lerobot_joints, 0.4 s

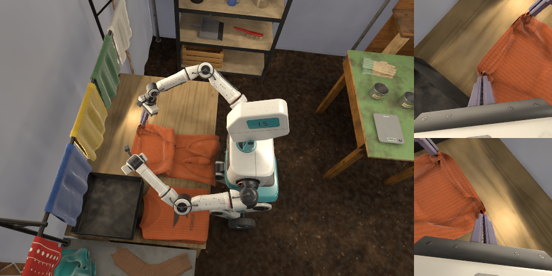R joints -59 147 43 72 -46 51 -27, 641 -233 847, 31 27 -91, 70 -71 3, 4. L joints 80 10 -55 56 -114 91 -8, 648 48 845, 22 -28 -93, -73 -68 3, 4. Torso joints 205. Base. Camera 302 593 2304, -3 -46 -89, -100 -4 6
{"right_j1.pos": -58.9, "right_j2.pos": 146.8, "right_j3.pos": 42.8, "right_j4.pos": 71.7, "right_j5.pos": -45.6, "right_j6.pos": 51.2, "right_j7.pos": -26.8, "right_grip.pos": 3, "left_j1.pos": 80.0, "left_j2.pos": 10.1, "left_j3.pos": -54.6, "left_j4.pos": 56.4, "left_j5.pos": -113.6, "left_j6.pos": 90.8, "left_j7.pos": -8.1, "left_grip.pos": 3, "t1.pos": 205.4, "forward.pos": 0.0, "left.pos": 0.0, "turn_left.pos": 0.0}

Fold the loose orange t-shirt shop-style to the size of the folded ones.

{"right_j1.pos": -60.6, "right_j2.pos": 146.8, "right_j3.pos": 47.0, "right_j4.pos": 72.0, "right_j5.pos": -50.1, "right_j6.pos": 51.8, "right_j7.pos": -13.9, "right_grip.pos": 3, "left_j1.pos": 80.7, "left_j2.pos": 7.7, "left_j3.pos": -54.1, "left_j4.pos": 54.1, "left_j5.pos": -114.8, "left_j6.pos": 90.5, "left_j7.pos": 1.2, "left_grip.pos": 0, "t1.pos": 205.2, "forward.pos": 0.0, "left.pos": 0.0, "turn_left.pos": 0.0}
